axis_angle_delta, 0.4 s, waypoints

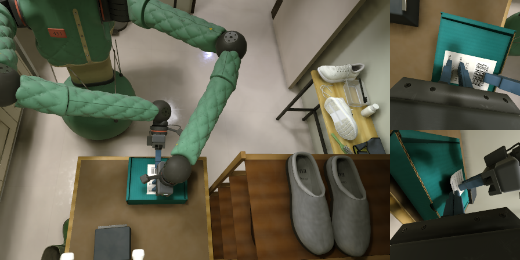R 791 262 128, 86 -20 -47, 46 -11 88, 0. L 866 238 119, -4 -32 -95, -97 23 -4, 16. Base. Camera 1095 182 1133, -38 23 -90, 25 96 14

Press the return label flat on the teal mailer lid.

right position: 0.0 0.0 0.1; rotation: 0.10 -0.57 0.82 0.9; gripper: 1.7
left position: 0.0 0.0 -0.4; rotation: 0.07 -0.42 0.91 0.6; gripper: 1.6
base: 0.0 0.0 0.0
